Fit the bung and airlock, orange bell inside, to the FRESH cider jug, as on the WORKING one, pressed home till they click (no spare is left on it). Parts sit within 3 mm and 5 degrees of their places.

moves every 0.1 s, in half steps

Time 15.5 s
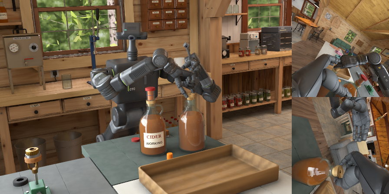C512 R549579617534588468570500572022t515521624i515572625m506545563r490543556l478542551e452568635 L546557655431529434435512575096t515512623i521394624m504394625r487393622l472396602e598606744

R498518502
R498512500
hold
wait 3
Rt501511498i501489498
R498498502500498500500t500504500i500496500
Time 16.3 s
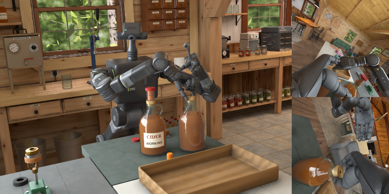C512 R549581617534588468570500572022t514521624i515573625m506545563r490543556l478542551e452570635 L547557655431529434435512575096t515512623i521394624m504394625r487393622l472396602e598606744

Rt500499500i500501500
R496496500t500499500i500501500
R496484498t500498500i500502500
R492470496498502498500t500498500i500502500
R488464492t500494500i500505500m500500502r500499501l500499501
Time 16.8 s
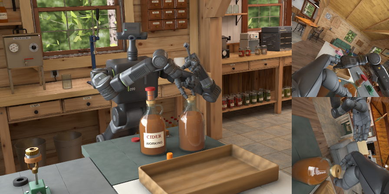C512 R548578617534588467570500572027t514518624i515576626m506545563r490543556l478542551e452569635 L547557655431529434435512575096t515512623i521394624m504394625r487393622l472396602e598606744

R480470486500502500500t501494500i501506500m500499506r500499502
R476480480i501504500r500498506l500499504
R474492478m500500506r500499504
R478506484m500500506r500497504l501499506
R482518488r500498504
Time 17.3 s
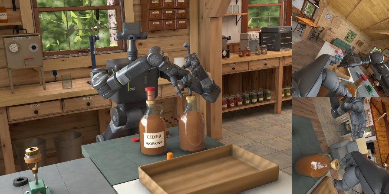C512 R543576612534588467570499572034t515513624i516581626m506544572r490540562l478540556e450567634 L546557655431529434435512575096t515512623i521394624m504394625r487393622l472396602e598606744

R490526494m500500503l501499504
R494530496
R496530498m500500501r500501501
R494536496r500501501
R496542494r500501501
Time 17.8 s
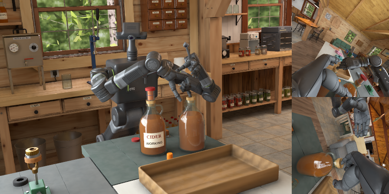C512 R542580611537587468570497571035t515513624i513583625m506544574r490540565l479539559e447570634 L546556655431529434435513575096t515512623i521394624m504394625r487393622l472396602e598606744

R498546494i503498501
R498548494i503497501r500500501
Ri504496501
Ri504494501
Ri505493501
Ri505492502
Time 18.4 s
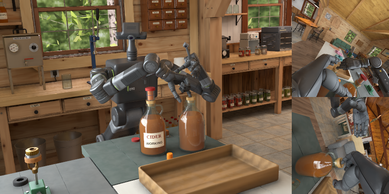C512 R542580611539586469570494571036t515513624i513585624m506544574r490540566l479539559e446572633 L546557655431529434435513575096t515512623i521394624m504394625r487393622l472396602e598606744

R502532498i506492502
R504512500i506491502
R502488510496498514500i506491501
R494464522496494510500i506492501
R477448546496488506500
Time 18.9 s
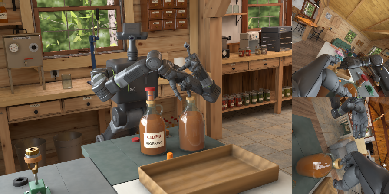C512 R542577612536588469569498572033t515513624i517577626m506544574r490540566l479539559e447569634 L547557654431529434435512575096t515512623i521394624m504394625r487393622l472396602e598606744

R459446575496484502500i502497500
R449468591496482500500i498504499
R451500593498480500500i496506499
R455532589500480502500
R459554581502480502500
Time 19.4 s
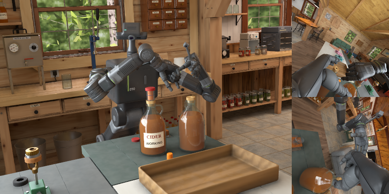C512 R531573633540587472557500582034t515513624i516580625m506544574r490540566l479539559e437571632 L546556655431529434435513575096t515512623i521394624m504394625r487393622l472396602e598606744

R461570575502480500500
R463578567502480500500
R465584561500480500500
R469588560500480500500e468566513
R471588558500480500500
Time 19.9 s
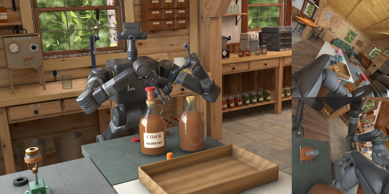C512 R523593651544587479542500591034t515513624i515581625m506544574r490540566l479539559e427586634 L546557655431529434435512575096t515512623i521394624m504394625r487393622l472396602e598606744

R471586556500480500500
R471580554500480500500
R471570552500484500500
R475550546500486500500
R479534540500490500500
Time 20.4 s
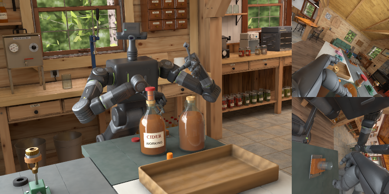C512 R516612664547587486528501596034t515513624i515581625m506544574r490540566l479539559e420597638 L546557655431529434435512575096t515512623i521394624m504394625r487393622l472396602e598606744

R486518528502494500500
R492508514
R498500504500498500500
hold
hold
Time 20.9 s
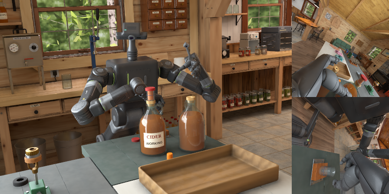C512 R514615668547587488525500597034t515513624i515581625m506544574r490540566l479539559e418599639 L546557655431529434435512575096t515512623i521394624m504394625r487393622l472396602e598606744

hold
hold
hold
R500500502
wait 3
R498512500t500501500i500499500
R498524498
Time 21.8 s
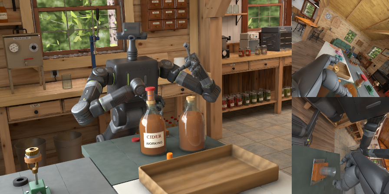C512 R515617668547587488524500597033t515513624i515580625m506544574r490540566l479539559e418600639 L546557655431529434435512575096t515512623i521394624m504394625r487393622l472396602e598606744

R498534498
R500534500
R500530502
R498524502
R498512500
